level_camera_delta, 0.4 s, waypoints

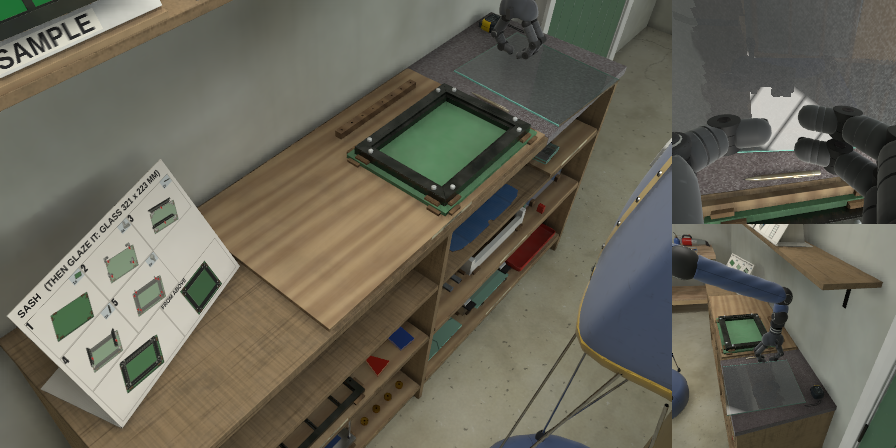R 519 1033 1652, 13 98 -13, 69 -18 -70, 20, tips 0 -22 159, 15 21 160, -15 20 160. Base. Camera 1124, 0 73 69, 100 0 0

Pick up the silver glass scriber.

R505500555499494498500t500500500i500500500m500499500 B500500500
